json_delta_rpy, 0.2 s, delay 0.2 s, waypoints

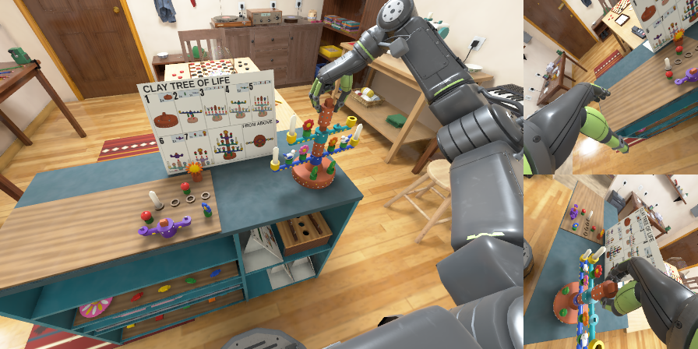R 556 -358 258, 1 -1 -100, 40 92 -1, 28, tips 15 24 124, 23 68 125, 6 66 125, -10 43 56, -22 42 51. L 377 398 265, 1 0 -100, -100 0 -1, 96, tips 15 12 123, 21 -106 124, 4 -106 125, -13 -107 122, -28 -104 102. Base. Camera 99 -24 533, 67 -21 -71, -30 -95 0

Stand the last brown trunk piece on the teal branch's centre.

{"right": {"position": {"x": 0.2, "y": -0.2, "z": -5.6}, "rotation": {"roll": 0.7, "pitch": 0.1, "yaw": -0.5}, "grip": 0.14, "thumb": {"thumb_x": 0.7, "thumb_y": 19.1, "thumb_z": -5.1}, "index": {"index_x": -0.3, "index_y": -8.3, "index_z": -1.7}, "middle": {"middle_x": 0.3, "middle_y": -9.0, "middle_z": -3.7}, "ring": {"ring_x": -0.2, "ring_y": 0.4, "ring_z": -0.3}, "little": {"little_x": 0.8, "little_y": -0.9, "little_z": 0.9}}, "left": {"position": {"x": -0.2, "y": 0.1, "z": 0.1}, "rotation": {"roll": -0.1, "pitch": 0.6, "yaw": 0.0}}, "base": {"forward": -0.2, "left": -0.6, "turn_left": 0.0}}
